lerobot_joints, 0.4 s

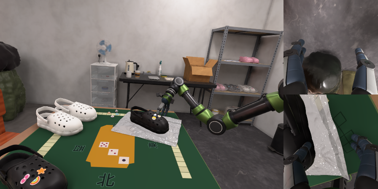R joints 42 38 90 59 -110 108, 592 -522 784, 28 6 -96, -53 -82 -21, 105, tips 0 -61 146, 12 60 147, -12 61 146. L joints 0 26 45 0 -99 0, 564 221 372, 20 0 -98, -98 0 -20, 126, tips 0 75 145, 12 -74 147, -12 -74 147. Torso joints 336. Camera 777 384 1192, -6 -95 -29, -100 3 8
{"right_j1.pos": 42.3, "right_j2.pos": 37.7, "right_j3.pos": 90.3, "right_j4.pos": 58.7, "right_j5.pos": -110.1, "right_j6.pos": 108.4, "right_grip.pos": 83, "right_thumb_x.pos": 0.0, "right_thumb_y.pos": -61.2, "right_thumb_z.pos": 145.6, "right_index_x.pos": 11.5, "right_index_y.pos": 60.4, "right_index_z.pos": 146.7, "right_middle_x.pos": -11.5, "right_middle_y.pos": 61.3, "right_middle_z.pos": 146.4, "left_j1.pos": 0.0, "left_j2.pos": 25.6, "left_j3.pos": 44.9, "left_j4.pos": 0.0, "left_j5.pos": -98.6, "left_j6.pos": 0.0, "left_grip.pos": 100, "left_thumb_x.pos": 0.0, "left_thumb_y.pos": 75.2, "left_thumb_z.pos": 145.4, "left_index_x.pos": 11.5, "left_index_y.pos": -74.1, "left_index_z.pos": 146.5, "left_middle_x.pos": -11.5, "left_middle_y.pos": -74.1, "left_middle_z.pos": 146.5, "t1.pos": 336.0}

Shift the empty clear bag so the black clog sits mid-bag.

{"right_j1.pos": 41.7, "right_j2.pos": 37.6, "right_j3.pos": 90.6, "right_j4.pos": 58.5, "right_j5.pos": -109.8, "right_j6.pos": 108.9, "right_grip.pos": 84, "right_thumb_x.pos": 0.0, "right_thumb_y.pos": -61.9, "right_thumb_z.pos": 145.9, "right_index_x.pos": 11.5, "right_index_y.pos": 60.8, "right_index_z.pos": 146.7, "right_middle_x.pos": -11.5, "right_middle_y.pos": 60.9, "right_middle_z.pos": 146.5, "left_j1.pos": 0.0, "left_j2.pos": 25.6, "left_j3.pos": 44.9, "left_j4.pos": 0.0, "left_j5.pos": -98.6, "left_j6.pos": 0.0, "left_grip.pos": 100, "left_thumb_x.pos": 0.0, "left_thumb_y.pos": 75.2, "left_thumb_z.pos": 145.4, "left_index_x.pos": 11.5, "left_index_y.pos": -74.1, "left_index_z.pos": 146.5, "left_middle_x.pos": -11.5, "left_middle_y.pos": -74.1, "left_middle_z.pos": 146.5, "t1.pos": 336.0}
